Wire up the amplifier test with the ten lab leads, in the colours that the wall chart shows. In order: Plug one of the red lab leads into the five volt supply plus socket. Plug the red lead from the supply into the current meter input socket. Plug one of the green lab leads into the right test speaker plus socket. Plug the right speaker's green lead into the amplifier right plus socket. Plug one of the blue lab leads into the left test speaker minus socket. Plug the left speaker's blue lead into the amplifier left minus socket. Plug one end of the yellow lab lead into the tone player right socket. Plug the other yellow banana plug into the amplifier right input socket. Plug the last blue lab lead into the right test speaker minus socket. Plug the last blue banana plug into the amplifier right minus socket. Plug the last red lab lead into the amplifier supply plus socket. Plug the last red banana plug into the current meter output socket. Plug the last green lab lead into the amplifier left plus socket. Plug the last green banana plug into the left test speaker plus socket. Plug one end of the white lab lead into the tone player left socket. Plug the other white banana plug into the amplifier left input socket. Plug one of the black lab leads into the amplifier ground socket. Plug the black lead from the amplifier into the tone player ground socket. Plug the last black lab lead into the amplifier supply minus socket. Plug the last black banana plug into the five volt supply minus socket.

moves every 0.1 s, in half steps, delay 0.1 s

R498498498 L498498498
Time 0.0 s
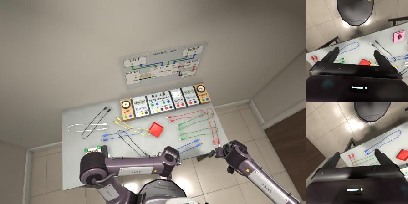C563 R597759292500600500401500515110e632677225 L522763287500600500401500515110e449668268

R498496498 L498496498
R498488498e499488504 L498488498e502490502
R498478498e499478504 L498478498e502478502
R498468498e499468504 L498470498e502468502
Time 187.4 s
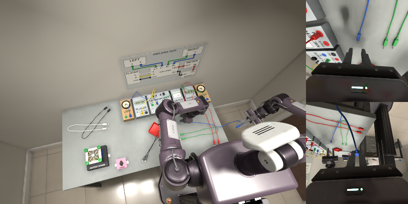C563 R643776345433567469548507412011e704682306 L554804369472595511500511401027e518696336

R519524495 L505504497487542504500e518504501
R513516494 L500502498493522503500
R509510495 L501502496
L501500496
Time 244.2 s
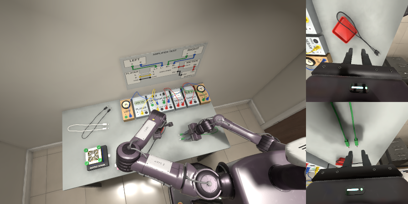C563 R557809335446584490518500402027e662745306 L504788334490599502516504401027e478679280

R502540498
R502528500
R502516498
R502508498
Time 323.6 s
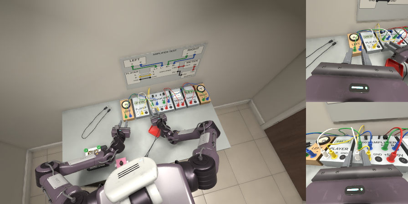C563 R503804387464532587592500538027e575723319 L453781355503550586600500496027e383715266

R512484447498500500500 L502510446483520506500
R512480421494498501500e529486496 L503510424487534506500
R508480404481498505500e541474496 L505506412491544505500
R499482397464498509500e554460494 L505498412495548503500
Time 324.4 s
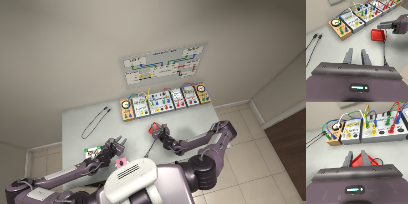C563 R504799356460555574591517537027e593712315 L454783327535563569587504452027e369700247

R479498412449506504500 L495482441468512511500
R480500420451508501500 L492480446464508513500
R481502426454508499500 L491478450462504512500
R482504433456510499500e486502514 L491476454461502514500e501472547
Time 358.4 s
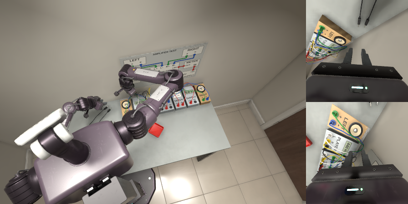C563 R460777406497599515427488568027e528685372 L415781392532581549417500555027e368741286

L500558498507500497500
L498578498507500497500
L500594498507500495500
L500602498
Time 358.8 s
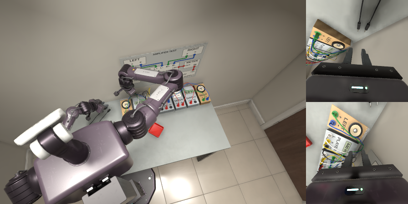C563 R460777406497599515427488568027e528685372 L415791392534579551417500555027e367743282

L500592498504500499500
L500572498
L498550498
L499534496
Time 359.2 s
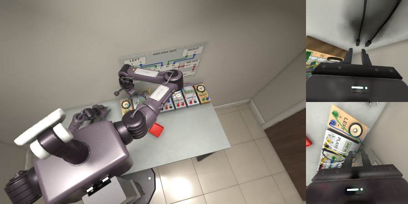C563 R460777406497599515427488568027e528685372 L415814393535577553417500555027e370744283

L500520498
L500510498
L498502498
L499500496
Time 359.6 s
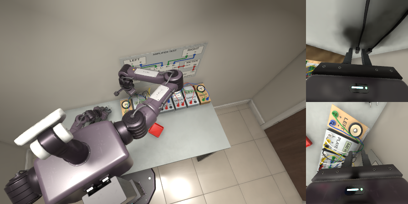C563 R460777406497599515427488568027e528685372 L415819393535577554417500555027e372743284

hold
hold
L501500496500500500473
hold
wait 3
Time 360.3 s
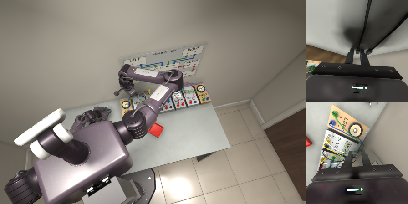C563 R460777406497599515427488568027e528685372 L416819392536577554417500555012e372743284

L496500499
L494496499
L492486497
L489470492502502502500
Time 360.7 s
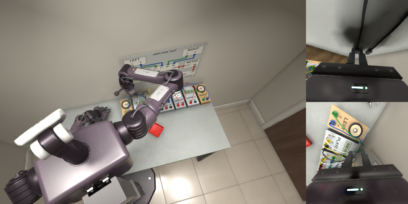C563 R460777406497599515427488568027e528685372 L415819392535577553417500555011e371743284

R499498496 L480454485503506505500
R489504490 L465444477507514509500
R471518477500500498500 L443440465511522518500
R448532468499500496500 L420444456515528522500
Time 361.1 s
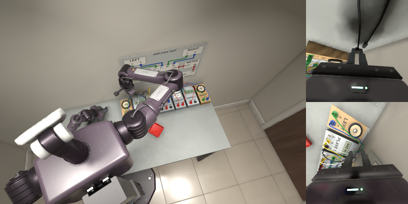C563 R459777405497599515427488568027e527685372 L410810390535577554420495559011e365744279

R425542462496502499500 L403456447517530523500
R406546464496502501500 L392468441517530525500
R396544468496500501500 L390476437517528525500
R390544475498500498500 L390480437517526525500
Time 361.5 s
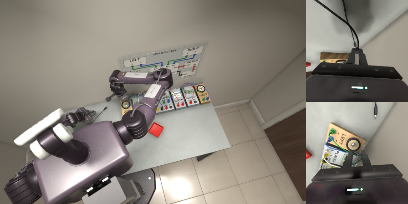C563 R446785399498599513428490568027e513692379 L393801381533576556435476572011e347739266

R389542483503500490500 L390482437515524522500
R394542492506500485500 L397480442513522520500
R409542498509500481500e348518491 L412478450510516516500
R433538502509500483500e367506482 L435478462506508511500
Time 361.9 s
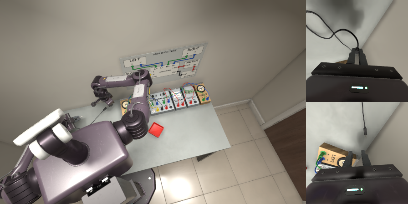C563 R419796396505599514428494569027e484700384 L366796366530575559458455579011e334730251

R456530508506498487500e402504477 L461484476503504507500
R477524507503498490500 L481488489
R491516505503500496500 L496492497
R500510502502500498500
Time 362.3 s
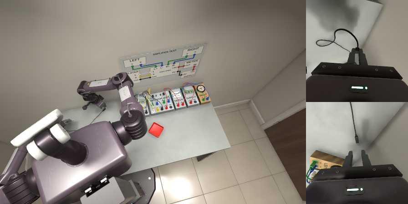C563 R408804397517597518427500568027e461702379 L355793360529575560464451579011e330724245

R500504502
R500502500
hold
hold
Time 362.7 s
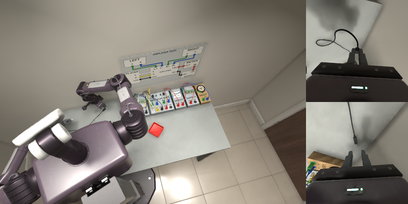C563 R407806398518597519427500568027e459703378 L355793360529575560464451579011e330724245

hold
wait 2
R506498501 L504500501
hold
hold
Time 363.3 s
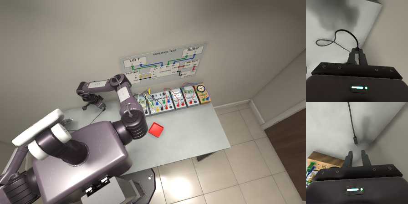C563 R407806398517597519427500568027e459703379 L355793361529575560464451579011e330724245

hold
R501502496505498497500
R501508494509496493500
R498522490514494488500
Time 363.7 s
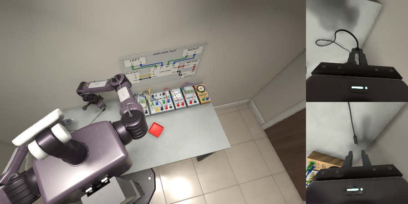C563 R407806398518596520426500568027e459703378 L355793361529575560464451579011e330724245

R494534485518492487500
R494540485516492486500
R498540490514494488500
R499534494509496493500
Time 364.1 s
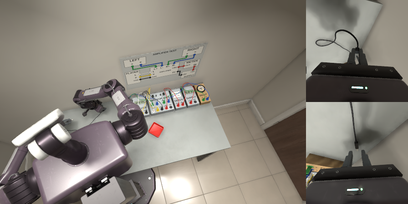C563 R406813395526591532423500564027e449708371 L355793361529575560464451579011e330724245

R501524496
R504514499
R504508501
R502504500
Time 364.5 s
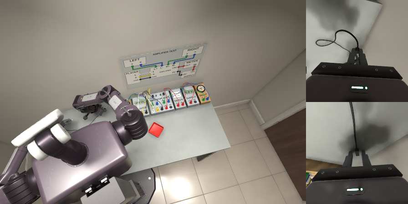C563 R405819394529589536422500562027e444712366 L355793361529575560464451579011e330724245

hold
hold
R503500496500500502473
hold
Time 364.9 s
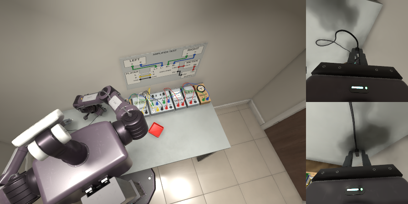C563 R405820395529589536422500562027e444712366 L355793360529575560464451579011e330724245

hold
hold
hold
R502500502500500500500
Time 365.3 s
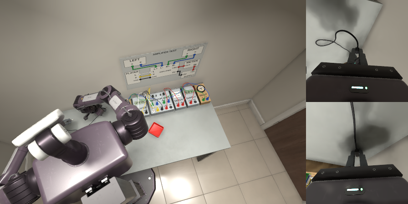C563 R406820394528589536422500562011e444712366 L355793361529575560464451579011e330724245

R502498500 L502496498502502502500
R504492501 L502492498503506507500
R504480499502500502500 L501488496504510511500
R504470499503502509500 L499484494508514517500
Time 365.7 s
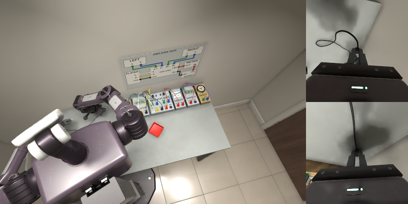C563 R405819394528589536422500562011e444712366 L355792360529575560467449579011e329724245

R506462499508508517500 L498478490510520526500
R506452499512518530500 L496470489511524532500
R506442499513530546500 L494462487513528536500
R506430501513540559500 L492456485514534543500
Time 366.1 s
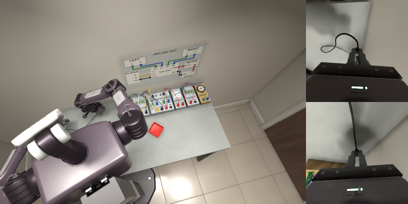C563 R406813394521590539425489565011e454707375 L354789359525575562484440579011e327720242

R508422499510544566500 L490450484513536546500
R509420497507546572500 L488448484513536548500
R511418496501550575500 L487448482512536552500
R515414496497552574500 L484444483512534554500
